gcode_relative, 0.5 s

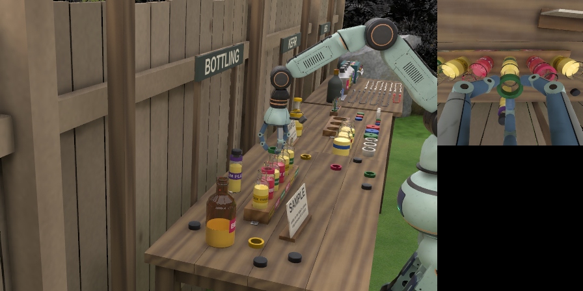R 533 141 199, 0 0 -100, 50 86 0, 41, tips 0 -28 146, 24 14 146, -25 14 146. Base. Camera 153 1870 743, 31 -90 -30, -94 -34 4

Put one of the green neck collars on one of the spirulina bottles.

G91 G1 X0.6 Y0.3 Z-11.7 A0.5 B0.0 C0.0 S25.7
M100 (middle) -0.3 -1.4 0.6
